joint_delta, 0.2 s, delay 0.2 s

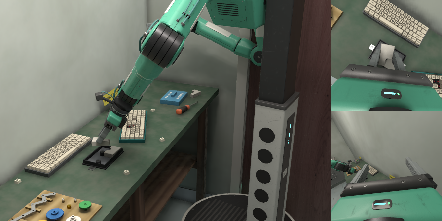R joints -5 4 -7 117 76 -55 120, 511 -44 378, 50 86 -2, 86 -50 -4, 110. L joints -27 67 -25 108 -1 -48 -83, 352 535 98, 47 32 -83, 54 -84 -2, 39. Torso joints 902. Camera -617 1539 801, 51 -76 -40, -83 -55 -1

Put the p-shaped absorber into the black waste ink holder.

L504510453514441581434499
